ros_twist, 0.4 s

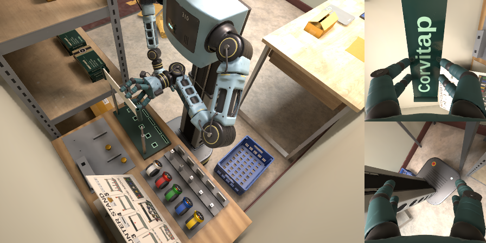R 62 -168 762, 6 61 -79, 63 -64 -45, 112, tips 19 -66 131, 19 66 131, -19 66 131, -19 -66 131. L 397 95 1193, 100 5 -2, -3 12 -99, 54, tips 19 35 130, 19 -35 131, -19 -34 131, -19 35 131. Base. Camera 575 591 1880, -36 -39 -85, -82 57 9

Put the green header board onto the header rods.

right_twist: {linear: {x: 0.000, y: 0.000, z: 0.000}, angular: {x: 0.00, y: 0.00, z: 0.00}}
right_gripper: {position: 0.112}
right_thumb: {thumb_x: 0.000, thumb_y: 0.000, thumb_z: 0.000}
right_index: {index_x: 0.000, index_y: 0.000, index_z: 0.000}
right_middle: {middle_x: 0.000, middle_y: 0.000, middle_z: 0.000}
right_ring: {ring_x: 0.000, ring_y: 0.000, ring_z: 0.000}
left_twist: {linear: {x: -0.010, y: 0.003, z: -0.079}, angular: {x: -0.10, y: -0.03, z: -0.03}}
left_gripper: {position: 0.039}
left_thumb: {thumb_x: 0.000, thumb_y: 0.000, thumb_z: 0.000}
left_index: {index_x: 0.000, index_y: 0.000, index_z: 0.000}
left_middle: {middle_x: 0.000, middle_y: 0.000, middle_z: 0.000}
left_ring: {ring_x: 0.000, ring_y: 0.000, ring_z: 0.000}
cmd_vel: {linear: {x: 0.000, y: 0.000}, angular: {z: 0.000}}
